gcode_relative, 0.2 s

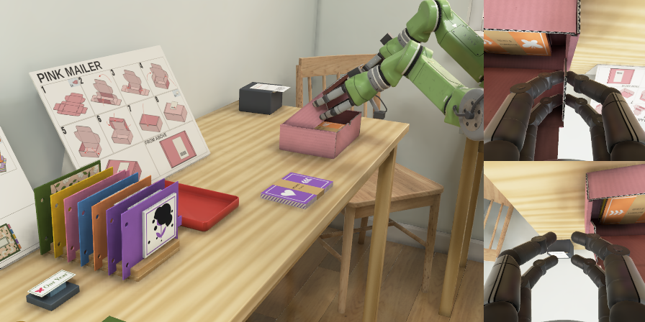R 452 -293 938, 65 -14 -75, 15 99 -6, 18, tips 19 -17 146, 18 17 146, -18 17 146, -18 -17 146. L 493 -35 904, 83 1 -56, -2 100 -1, 0, tips 18 7 145, 18 -6 146, -18 -7 146, -18 6 146. Base. Camera 25 1335 1278, 42 -84 -34, -89 -46 2

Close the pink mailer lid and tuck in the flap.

T1 G91 G1 X-3.3 Y-1.1 Z32.3 A3.0 B9.1 C4.8 S18.3
T2 G91 G1 X0.5 Y-0.2 Z-0.3 A0.0 B0.0 C0.0 S0.1
